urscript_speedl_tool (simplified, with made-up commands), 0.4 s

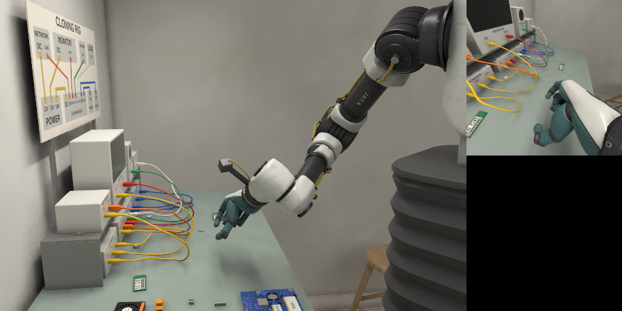R -41 375 863, -52 86 -5, -11 0 99, 40, tips 15 9 115, 15 85 116, 6 44 74, -10 41 66, -22 39 60. Base. Camera 470, 0 21 98, 100 0 0

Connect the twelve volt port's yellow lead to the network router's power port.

speedl(in_tool([-0.002, 0.001, -0.001, 0.00, 0.00, 0.00]), a=5)
rq_move(150)
set_thumb([0.000, 0.000, 0.000])
set_index([0.000, 0.000, 0.000])
set_middle([0.000, 0.000, 0.000])
set_ring([0.000, 0.000, 0.000])
set_little([0.000, 0.000, 0.000])
set_base([0.000, 0.000, 0.000])
